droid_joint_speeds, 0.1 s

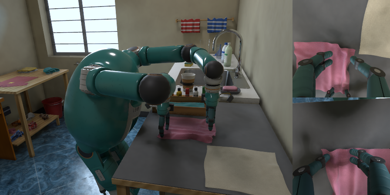R joints 102 55 -84 137 87 -77 11, 296 -90 17, -1 2 -100, -5 100 2, 48, tips 0 -37 145, 12 28 145, -12 29 145. L joints 113 21 -81 68 -82 86 -16, 500 -82 70, 1 1 -100, 5 -100 -1, 43, tips 0 31 146, 12 -29 147, -12 -29 146. Torso joints 451. Base. Camera 516 -1000 524, -29 89 -35, 95 30 -4

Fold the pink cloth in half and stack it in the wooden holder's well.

[0.26, 0.11, -0.02, 0.04, 0.26, 0.07, -0.05, 0.96, 0.000, -0.006, 0.013, 0.000, -0.014, 0.007, 0.000, -0.014, 0.007, 0.00, -0.01, 0.00, -0.01, 0.00, 0.00, 0.00, 0.65, 0.000, 0.000, 0.000, 0.000, 0.000, 0.000, 0.000, 0.000, 0.000, 0.000, 0.000, 0.000, 0.00]
